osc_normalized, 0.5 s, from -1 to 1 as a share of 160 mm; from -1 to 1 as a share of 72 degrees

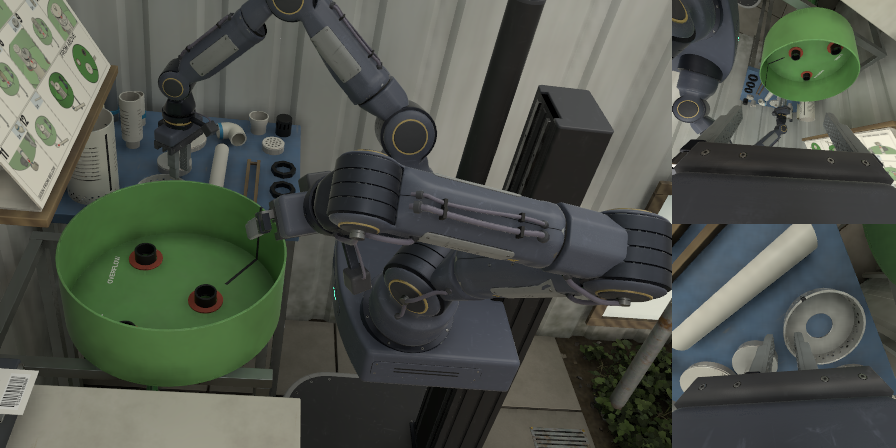R 523 -309 833, 0 0 -100, 48 88 0, 26. L 274 271 1182, 26 -63 -73, 93 38 0, 110. Base. Camera 307 965 1749, -9 -77 -63, -99 1 13

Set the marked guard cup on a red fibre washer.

[0.008, 0.004, -0.162, 0.000, 0.001, -0.007, 0.52, 0.000, 0.000, 0.000, 0.000, 0.000, 0.000, -1.00, 0.000, 0.000, 0.000]
